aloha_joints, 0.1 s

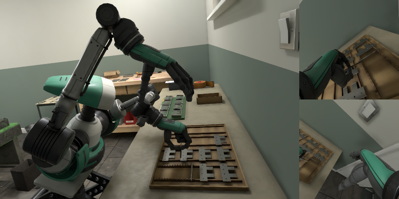R joints 161 49 -80 64 -91 109 -164, 554 -350 1174, -1 0 -100, 100 0 -1, 96, tips 15 -12 123, 21 106 124, 4 106 125, -13 107 122, -28 104 102. L joints 135 6 -87 94 63 -89 87, 568 -129 907, 20 -3 -98, -98 2 -20, 0, tips 18 -38 106, 19 -53 108, 7 -44 65, -10 -41 58, -21 -41 52. Torso joints 60. Base. Camera 621 -866 1304, -19 95 -25, 98 17 -13
[2.350, 0.102, -1.523, 1.647, 1.095, -1.562, 1.526, 0.00, 0.018, -0.038, 0.106, 0.019, -0.053, 0.108, 0.007, -0.044, 0.065, -0.010, -0.041, 0.058, -0.021, -0.041, 0.052, 2.804, 0.854, -1.398, 1.124, -1.594, 1.899, -2.863, 1.00, 0.015, -0.012, 0.123, 0.021, 0.106, 0.124, 0.004, 0.106, 0.125, -0.013, 0.107, 0.122, -0.028, 0.104, 0.102, 0.060, 0.000, 0.000, 0.000]

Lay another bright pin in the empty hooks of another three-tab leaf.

[2.349, 0.285, -1.509, 1.839, 1.114, -1.576, 1.531, 0.00, 0.018, -0.041, 0.104, 0.020, -0.049, 0.106, 0.007, -0.044, 0.065, -0.010, -0.043, 0.058, -0.021, -0.041, 0.052, 2.804, 0.855, -1.398, 1.126, -1.594, 1.899, -2.863, 1.00, 0.015, -0.012, 0.123, 0.021, 0.106, 0.124, 0.004, 0.106, 0.125, -0.013, 0.107, 0.122, -0.028, 0.104, 0.102, 0.060, 0.000, 0.000, 0.000]
